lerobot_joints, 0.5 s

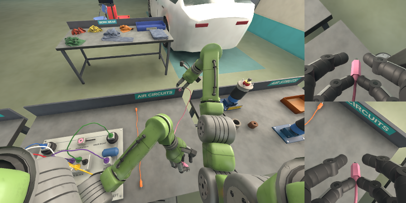R joints 3 14 83 24 69 -138 95, 620 -162 343, 22 26 -94, 77 -63 1, 19, tips 19 -18 147, 18 17 147, -18 9 146, -18 -8 145. L joints -47 -50 90 79 82 -132 79, 211 -141 260, -28 -50 -82, -87 49 -1, 19, tips 18 18 147, 18 -17 146, -18 -8 146, -18 11 147. Torso joints 756. Base. Camera 108 2 817, 63 2 -78, 3 -100 0
{"right_j1.pos": 3.4, "right_j2.pos": 13.7, "right_j3.pos": 83.0, "right_j4.pos": 24.2, "right_j5.pos": 68.7, "right_j6.pos": -137.5, "right_j7.pos": 94.8, "right_grip.pos": 15, "right_thumb_x.pos": 18.5, "right_thumb_y.pos": -17.9, "right_thumb_z.pos": 146.6, "right_index_x.pos": 18.4, "right_index_y.pos": 17.4, "right_index_z.pos": 147.0, "right_middle_x.pos": -18.4, "right_middle_y.pos": 9.1, "right_middle_z.pos": 145.9, "right_ring_x.pos": -18.4, "right_ring_y.pos": -7.7, "right_ring_z.pos": 145.1, "left_j1.pos": -47.0, "left_j2.pos": -49.8, "left_j3.pos": 89.8, "left_j4.pos": 79.4, "left_j5.pos": 82.2, "left_j6.pos": -131.7, "left_j7.pos": 78.7, "left_grip.pos": 15, "left_thumb_x.pos": 18.4, "left_thumb_y.pos": 17.8, "left_thumb_z.pos": 146.8, "left_index_x.pos": 18.4, "left_index_y.pos": -17.3, "left_index_z.pos": 146.3, "left_middle_x.pos": -18.4, "left_middle_y.pos": -8.3, "left_middle_z.pos": 146.0, "left_ring_x.pos": -18.4, "left_ring_y.pos": 10.6, "left_ring_z.pos": 147.0, "t1.pos": 756.0, "forward.pos": 0.0, "left.pos": 0.0, "turn_left.pos": 0.0}

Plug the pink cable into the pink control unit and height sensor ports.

{"right_j1.pos": 3.5, "right_j2.pos": 14.5, "right_j3.pos": 85.2, "right_j4.pos": 19.8, "right_j5.pos": 67.7, "right_j6.pos": -136.2, "right_j7.pos": 93.5, "right_grip.pos": 15, "right_thumb_x.pos": 18.5, "right_thumb_y.pos": -18.2, "right_thumb_z.pos": 146.6, "right_index_x.pos": 18.4, "right_index_y.pos": 17.8, "right_index_z.pos": 146.9, "right_middle_x.pos": -18.4, "right_middle_y.pos": -13.2, "right_middle_z.pos": 133.8, "right_ring_x.pos": -18.4, "right_ring_y.pos": 13.7, "right_ring_z.pos": 133.2, "left_j1.pos": -47.2, "left_j2.pos": -49.0, "left_j3.pos": 88.6, "left_j4.pos": 80.7, "left_j5.pos": 82.3, "left_j6.pos": -132.3, "left_j7.pos": 80.0, "left_grip.pos": 15, "left_thumb_x.pos": 18.4, "left_thumb_y.pos": 17.7, "left_thumb_z.pos": 146.1, "left_index_x.pos": 18.4, "left_index_y.pos": -17.3, "left_index_z.pos": 146.5, "left_middle_x.pos": -17.4, "left_middle_y.pos": 1.8, "left_middle_z.pos": 141.7, "left_ring_x.pos": -20.4, "left_ring_y.pos": -0.3, "left_ring_z.pos": 142.0, "t1.pos": 758.4, "forward.pos": -0.1, "left.pos": 0.1, "turn_left.pos": 0.0}
